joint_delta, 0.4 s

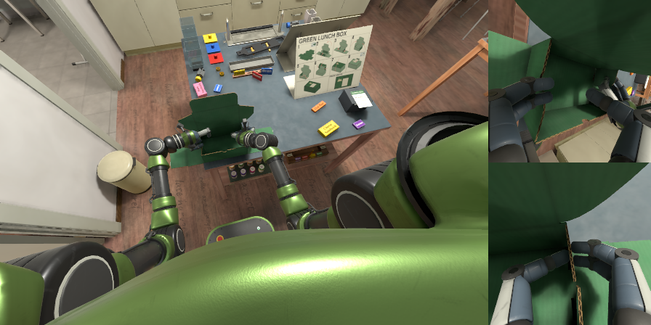R joints -4 -6 100 44 -52 64, 598 -141 46, 76 -7 -65, -7 -100 3, 0, tips 0 -7 128, 12 9 130, -12 10 131. L joints 1 4 92 77 -74 87, 570 45 86, 33 -56 -76, 8 -78 62, 43, tips 0 31 130, 12 -29 130, -12 -31 131. Torso joints 578. Base. Camera 88 -15 821, 40 -10 -91, -26 -97 0

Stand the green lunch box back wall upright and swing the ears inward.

R579540515666291597536t500479501i500520500m500518499 L500502491505499492505t500500500i500496502m500496502 B500500500
